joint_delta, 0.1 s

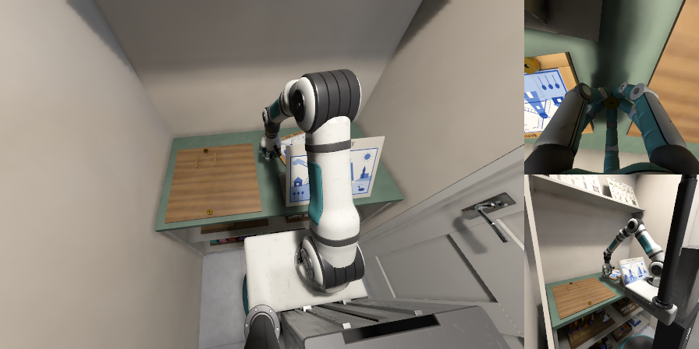R joints -6 34 102 1 45 -41, 598 56 69, -1 1 -100, 69 72 0, 20, tips 0 -16 146, 17 -6 147, 11 15 146, -11 16 146, -18 -5 146. Torso joints 644. Base. Head -8 56. Camera 13 178 778, 55 -8 -83, -13 -99 0

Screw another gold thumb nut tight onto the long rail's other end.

R552544424496530246485t500510495i485504492m490487492r509489493l514505492 B500500500 E500500
